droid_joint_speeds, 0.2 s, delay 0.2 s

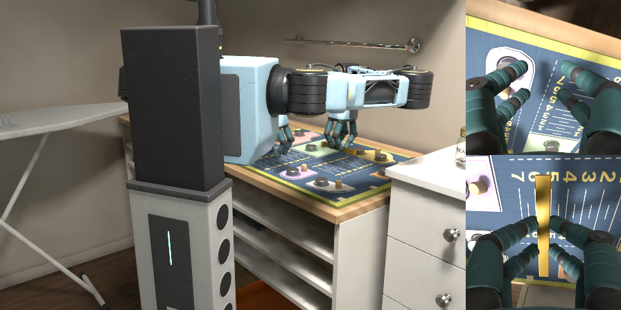R joints 85 50 -86 98 93 -92 76, 472 -212 87, -10 6 -99, 87 -48 -12, 7, tips 18 -11 131, 19 12 130, -19 12 130, -19 -11 130. L joints 75 11 -81 105 77 -99 -12, 359 -42 83, 1 -1 -100, 24 97 0, 32, tips 19 24 131, 19 -24 131, -19 -24 131, -19 24 131. Torso joints 596. Base. Camera -890 -541 506, 85 44 -31, 45 -89 -4

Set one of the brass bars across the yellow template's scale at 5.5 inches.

[-0.19, -0.03, -0.08, 0.00, -0.16, 0.20, 0.02, 1.00, 0.000, 0.000, 0.000, 0.000, 0.000, 0.000, 0.000, 0.000, 0.000, 0.000, 0.000, 0.000, 0.00, 0.03, 0.01, 0.03, 0.00, 0.00, 0.00, 0.71, 0.000, 0.000, 0.000, 0.000, 0.000, 0.000, 0.000, 0.000, 0.000, 0.000, 0.000, 0.000, 0.000, 0.000, 0.000, 0.00]
